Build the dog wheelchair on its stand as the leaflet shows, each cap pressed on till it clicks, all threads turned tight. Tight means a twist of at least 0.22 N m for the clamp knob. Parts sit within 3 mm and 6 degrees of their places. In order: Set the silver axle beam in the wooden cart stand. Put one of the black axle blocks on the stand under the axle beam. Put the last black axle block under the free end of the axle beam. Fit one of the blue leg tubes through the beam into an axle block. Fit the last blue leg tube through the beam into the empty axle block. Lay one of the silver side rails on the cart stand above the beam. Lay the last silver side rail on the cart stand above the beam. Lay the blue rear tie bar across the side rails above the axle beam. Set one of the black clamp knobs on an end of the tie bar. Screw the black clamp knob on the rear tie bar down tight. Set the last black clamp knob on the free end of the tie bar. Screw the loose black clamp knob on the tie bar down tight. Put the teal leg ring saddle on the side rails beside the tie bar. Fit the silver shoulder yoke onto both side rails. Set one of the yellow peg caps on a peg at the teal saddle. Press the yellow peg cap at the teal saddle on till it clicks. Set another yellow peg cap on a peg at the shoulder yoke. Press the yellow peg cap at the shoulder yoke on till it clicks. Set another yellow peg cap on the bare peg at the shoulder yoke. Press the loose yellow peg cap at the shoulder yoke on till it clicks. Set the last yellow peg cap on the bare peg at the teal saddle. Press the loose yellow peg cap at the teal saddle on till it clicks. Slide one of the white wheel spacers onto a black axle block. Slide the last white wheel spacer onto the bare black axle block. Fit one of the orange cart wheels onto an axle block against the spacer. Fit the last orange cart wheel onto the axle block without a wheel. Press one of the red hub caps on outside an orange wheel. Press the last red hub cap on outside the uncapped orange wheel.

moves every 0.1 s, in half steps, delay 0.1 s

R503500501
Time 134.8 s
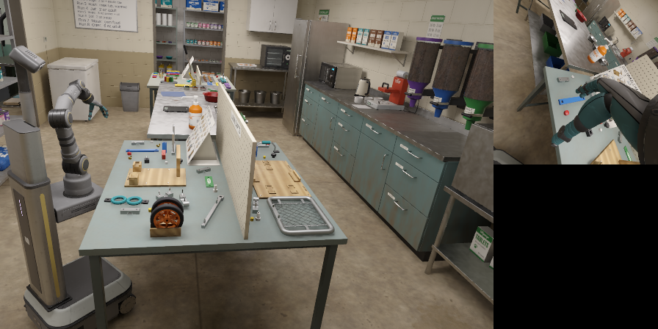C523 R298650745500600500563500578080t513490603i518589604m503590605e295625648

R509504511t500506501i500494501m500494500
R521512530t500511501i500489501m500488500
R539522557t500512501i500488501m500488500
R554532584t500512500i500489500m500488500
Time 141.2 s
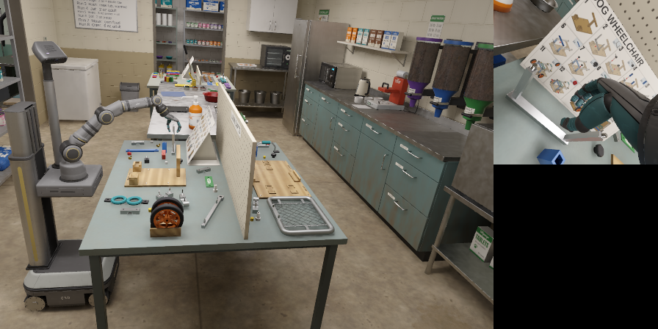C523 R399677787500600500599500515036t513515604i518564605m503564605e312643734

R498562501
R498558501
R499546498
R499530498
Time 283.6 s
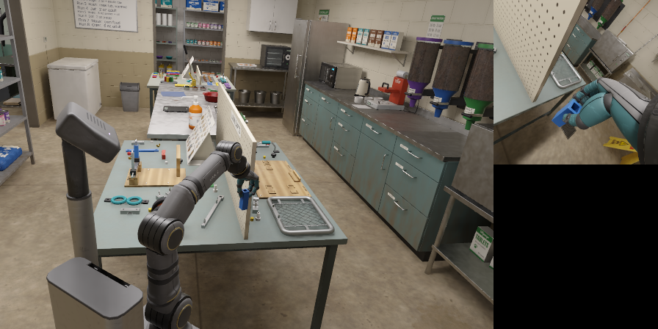C523 R502638514490598515584500555017t513523604i518553605m503552606e445623428

B452563481
B453562482
B454561482
B454561482
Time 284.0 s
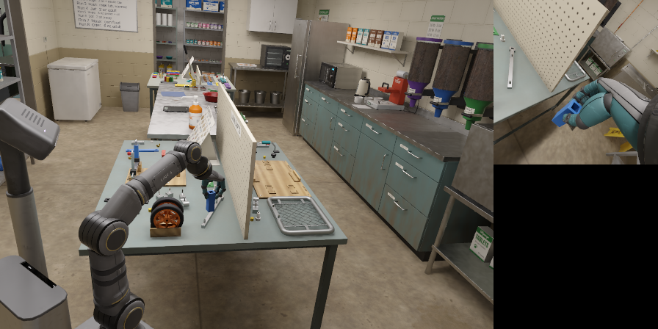C523 R474638507491598515586500550017t513523604i518553605m503552606e412623425

B454560483
B455559483
B457558483
B458556484
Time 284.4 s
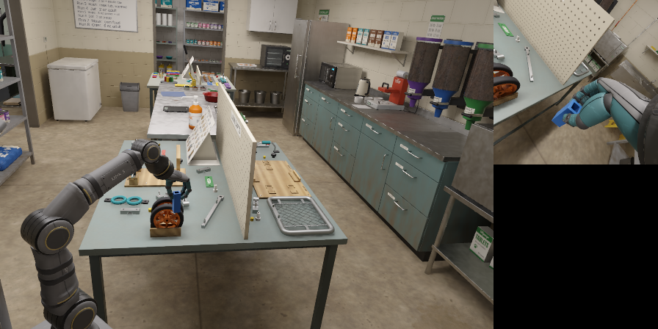C523 R447638503492598516589500546017t513523604i518553605m503552606e382623423

B459554484
B460552485
B462550485
B464548486
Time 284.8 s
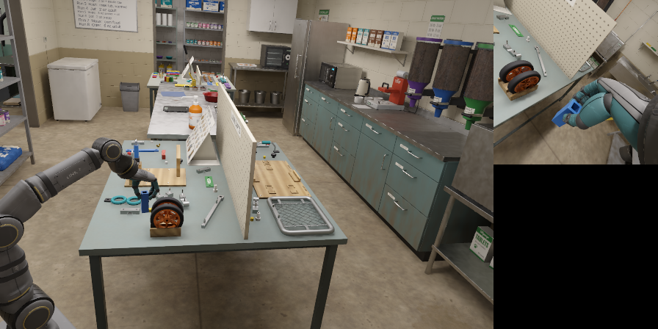C523 R422638500493598516591500542017t513523604i518553605m503552606e354623424

B465546486
B467544487
B469541488
B471538489
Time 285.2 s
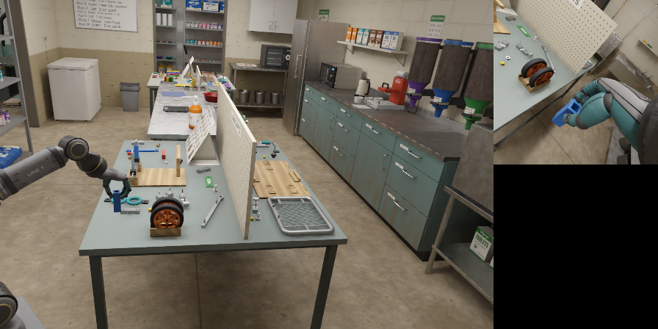C523 R402638499493598516592500538017t513523604i518553605m503552606e331623425

B473535490
B475532491
B478529492
B480526492
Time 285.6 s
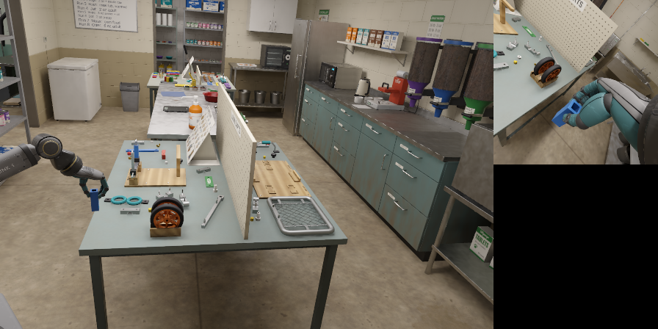C523 R388638498494598517593500536017t513523604i518553605m503552606e318623426

Rt499513497i499492498 B483522493
B485519494
B488516496
B490513497
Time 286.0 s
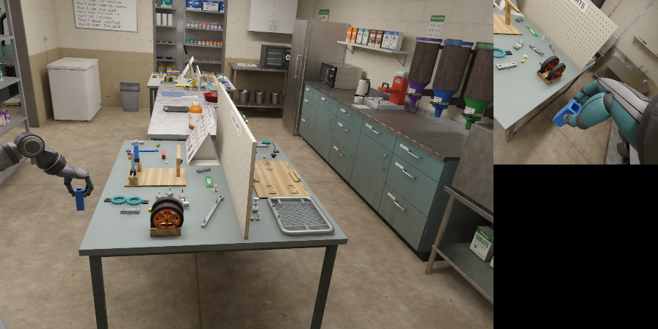C523 R376638498494598517594500534017t512523605i517553605m503552606e304623428

B493509497
B495506498
hold
hold
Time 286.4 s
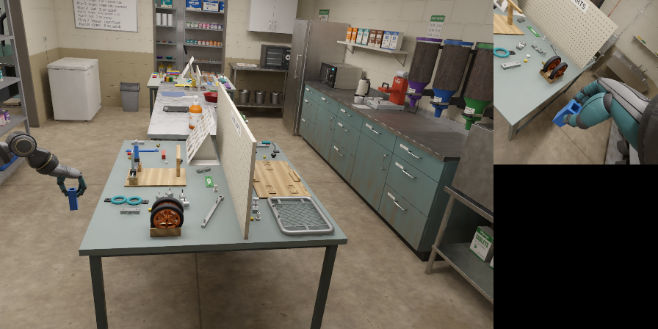C523 R373638498494598517594500533017t512523605i517552605m503552606e301623428

hold
hold
B502503499
B505509498
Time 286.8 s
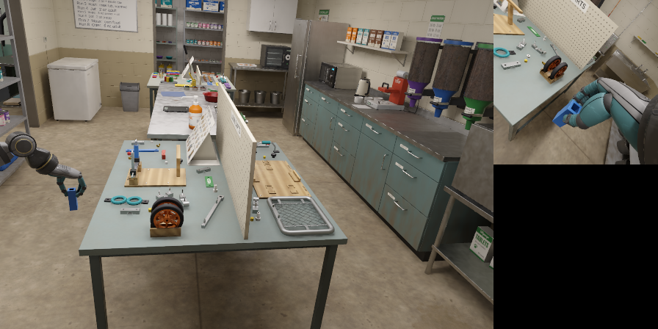C523 R372638498494598517594500533017t512523605i517552605m503552606e300623428

Rt502514497 B508517497
B512523496
B515529495
B519535494
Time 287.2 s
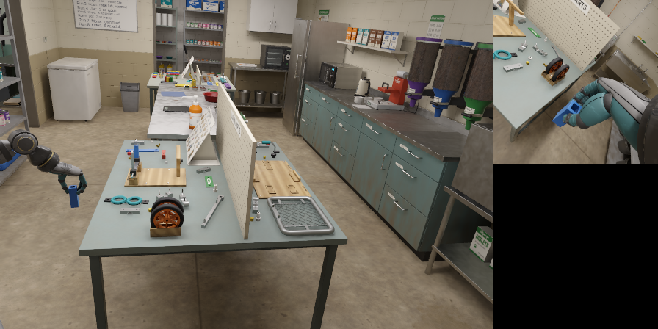C523 R371638505494598517595500532017t513523605i517553605m503552606e297623438

B521541493
B524546492
B527551491
B530555490
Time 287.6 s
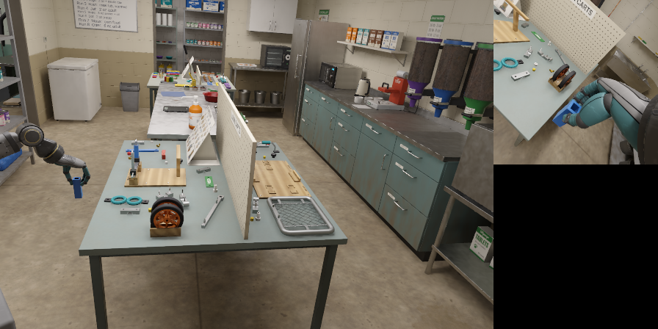C523 R367638520494598517595500531017t513523605i517553605m503552606e293623452

B531558490
B533561489
B534564489
B535565488
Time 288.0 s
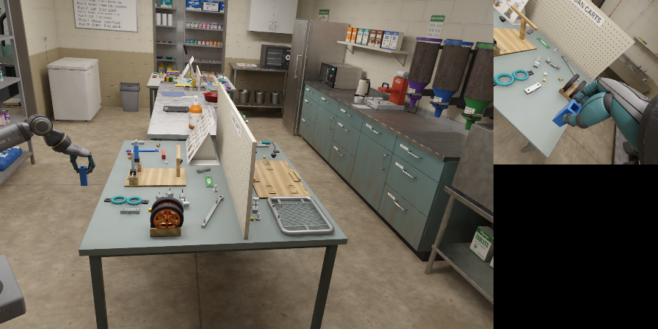C523 R362638547495598517596500527017t513523605i517553605m503552606e285623486

B535566488
B536566488
B535566489
B534564489
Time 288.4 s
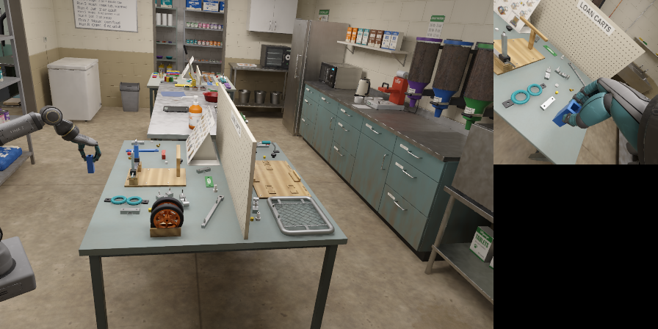C523 R358638572496598517597500524017t513523605i517553605m503552606e280623509

B533562489
B532560489
B531557490
B528553490
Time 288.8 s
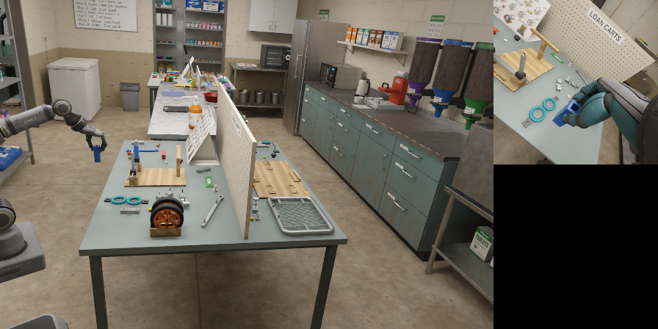C523 R355638598496598517598500521017t513523605i517553605m503552606e275623538

Rt500514496m501495498 B526548491
B523543492
B520538494
B517532494
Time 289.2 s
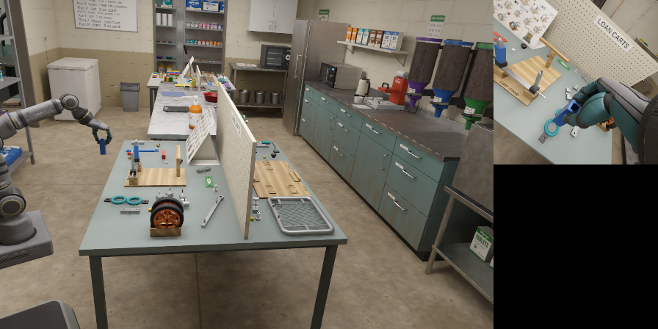C523 R353638619497598517598500519017t513523605i517553605m503552606e271623560

B514526495
B510520497
B507513498
hold
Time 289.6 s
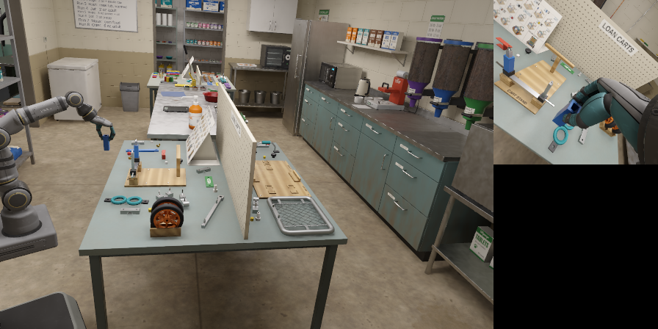C523 R352638632497598517598500517017t512523605i517553605m504553606e269623575

hold
hold
hold
hold
